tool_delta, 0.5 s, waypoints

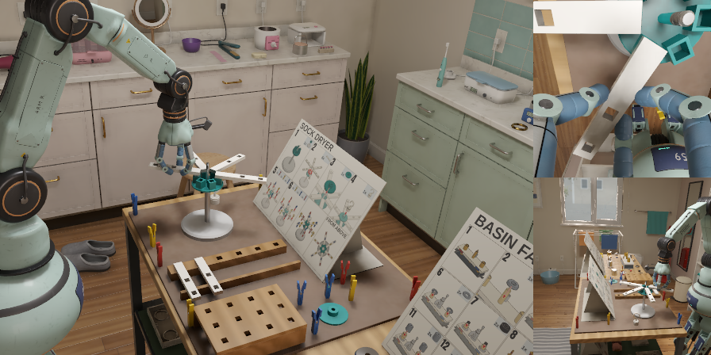R -202 714 1337, 2 100 4, -7 4 -100, 27, tips 0 -22 147, 17 12 146, -17 12 146. Base. Camera 910, 3 48 88, 100 -6 0

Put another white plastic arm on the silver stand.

R500500508500500500486t500506497i498495499m502495499 B499500500
